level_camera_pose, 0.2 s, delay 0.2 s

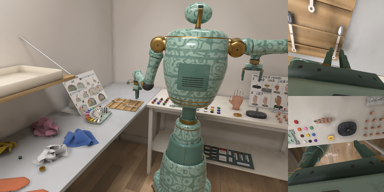R 831 362 1509, 0 100 0, 97 0 -23, 110. L -48 606 1733, 0 100 1, 29 0 96, 21. Base. Camera 654, 1 32 95, 100 -2 0
R708590627500600500597500477110 L488651683500600501529500596021 B500500500

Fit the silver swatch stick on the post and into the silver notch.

L488657683500600501529500596021
